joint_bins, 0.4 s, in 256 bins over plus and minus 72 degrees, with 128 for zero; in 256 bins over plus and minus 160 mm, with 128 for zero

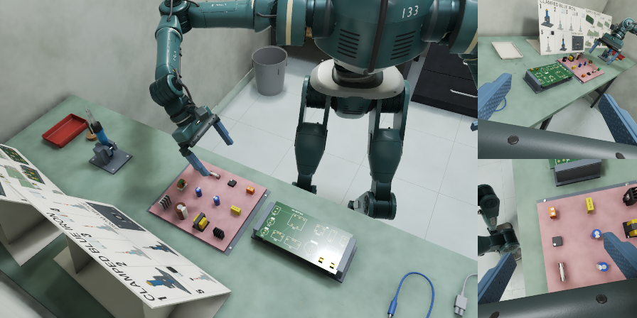R joints 26 91 -33 106 -62 66 -64, 395 -368 901, 17 52 -84, 95 -30 0, 110. L joints 18 28 20 118 -82 91 -30, 424 218 1039, 37 -90 -24, -91 -40 10, 110. Torso joints 336. Base. Camera 970 -136 1562, -64 -19 -74, -20 98 -8

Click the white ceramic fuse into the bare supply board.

151 132 99 125 127 127 124 255 127 128 128 128 128 128 127 255 129 128 128 128
